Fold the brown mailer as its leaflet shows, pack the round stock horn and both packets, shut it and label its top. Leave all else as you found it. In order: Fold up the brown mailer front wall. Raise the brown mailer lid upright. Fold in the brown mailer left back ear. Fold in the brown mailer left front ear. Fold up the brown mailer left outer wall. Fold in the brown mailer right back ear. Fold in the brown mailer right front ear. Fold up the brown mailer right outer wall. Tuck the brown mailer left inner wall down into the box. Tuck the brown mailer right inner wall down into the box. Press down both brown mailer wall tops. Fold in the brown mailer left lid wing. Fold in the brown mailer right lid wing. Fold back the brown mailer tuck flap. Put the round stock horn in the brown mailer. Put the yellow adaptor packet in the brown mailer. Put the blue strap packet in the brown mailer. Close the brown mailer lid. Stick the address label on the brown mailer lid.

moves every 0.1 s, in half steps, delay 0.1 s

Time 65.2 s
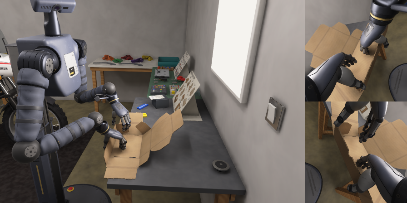C522 R450664496495600496583507556070t515504625i521589625m504590625r488589622l472591608e384617421 L453647527492599506421490561074t515497627i521408625m504408625r488408622l472408608e383625588

L505558496500500500500t500500501i500506500m500502500r500505500l500505501
L505550496t500498502i500505500m500502500
L504540498t500492501i500508500m500506500r500507500l500507501
L503530499t500491500r500505500
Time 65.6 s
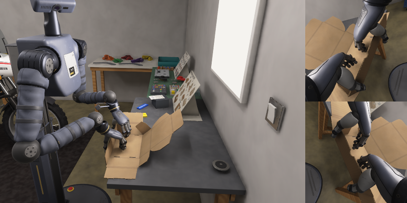C522 R450664496495600496583507556070t515505625i521589625m504590625r488589622l472591608e384617421 L454660526492599506421489561072t516499626i521413626m504411625r488413621l472412609e381625589

Rm500501502 L504524501
L504522501t499506498i500493500m500496500r500498500
R499504497i500501500 L503522502t499505498i500490500m500493500r500492500l500492499
R511480498 Li500487500m500492500
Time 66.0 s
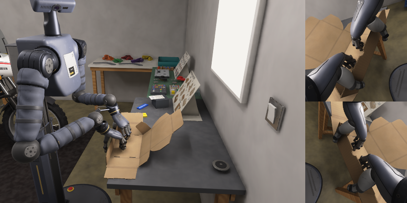C522 R450664496495600496583507556071t515505625i521590625m504590625r488589622l472591608e384617421 L454664525493600505421491561059t516493625i521420625m504417625r488417621l472416610e380625590

R519448496498498506500i500499500 Lt499501499i500485500m500492501
R521418495m500499499 L501520503i501483500m499492501r500499500
R517408478502496501500 Li501481499
R519410455504492498500m500499499 Li501480499m499492501
